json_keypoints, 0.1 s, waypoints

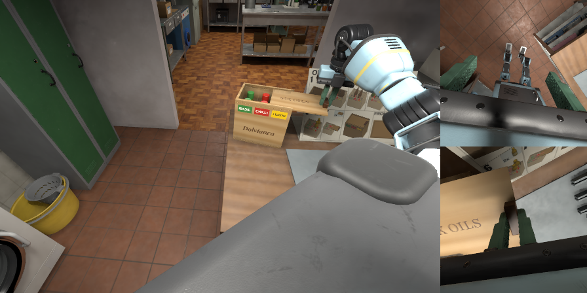R 402 -701 1069, -1 0 -100, -78 -63 1, 15. L 414 122 1383, 0 0 -100, 0 -100 0, 110. Base. Head -33 44. Camera 97 -45 1436, 60 -39 -70, -54 -84 0
{"right": {"points": [403.0, -700.3, 1189.3, 415.9, -689.6, 1069.2, 388.7, -711.5, 1069.4]}, "left": {"points": [414.5, 121.8, 1502.7, 414.5, 56.9, 1382.7, 414.4, 186.9, 1382.7]}, "base": [0.0, 0.0, 0.000], "head": [-0.575, 0.768]}

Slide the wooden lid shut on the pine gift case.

{"right": {"points": [443.4, -667.8, 1189.4, 450.1, -661.1, 1069.3, 434.3, -673.9, 1069.4]}, "left": {"points": [414.2, 121.8, 1502.7, 414.3, 56.7, 1382.7, 414.1, 186.7, 1382.7]}, "base": [-0.3, -0.4, 0.001], "head": [-0.572, 0.766]}
